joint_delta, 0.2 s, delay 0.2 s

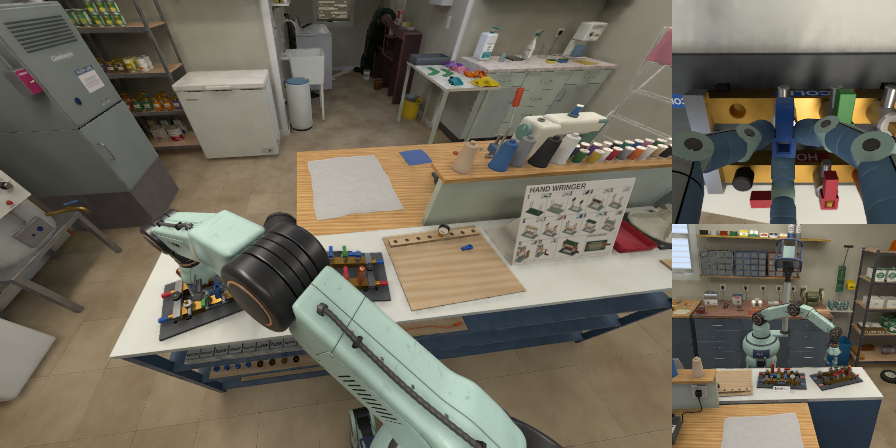R joints -51 55 56 -7 65 -22, 402 519 104, 1 -1 -100, 23 97 0, 17, tips 0 -16 146, 15 8 146, -15 8 146. Torso joints 285. Base. Head -6 47. Camera 51 202 715, 68 -7 -73, -11 -99 0

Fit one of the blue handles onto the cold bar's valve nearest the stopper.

R508516477517514498485t500504498i495496498m505497498 B500500500 E499500
